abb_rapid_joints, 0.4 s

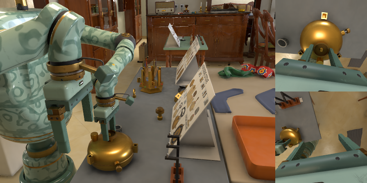R joints 88 75 -67 116 144 -132 91, 391 -370 316, 1 0 -100, -1 -100 0, 110. L joints 85 0 -104 96 106 -93 -62, 350 -68 113, 0 0 -100, -14 -99 0, 50. Torso joints 370. Base. Camera 604 -757 571, -18 91 -38, 98 18 -4
T_ROB_R: MoveAbsJ [87.9,74.5,-66.8,116.5,143.6,-132.3,91.2], vmax, fine, tool0;
T_ROB_R: g_MoveTo 110.0;
T_ROB_L: MoveAbsJ [85.2,0.2,-103.5,95.8,105.6,-92.7,-62.0], vmax, fine, tool0;
T_ROB_L: g_MoveTo 50.3;
Set_torso [370.1];
Set_base [0.0,0.0,0.0];

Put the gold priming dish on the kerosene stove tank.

T_ROB_R: MoveAbsJ [87.8,74.4,-66.8,116.3,143.6,-132.3,91.1], vmax, fine, tool0;
T_ROB_L: MoveAbsJ [84.6,0.1,-103.7,95.2,105.0,-92.4,-62.5], vmax, fine, tool0;
T_ROB_L: g_MoveTo 40.3;
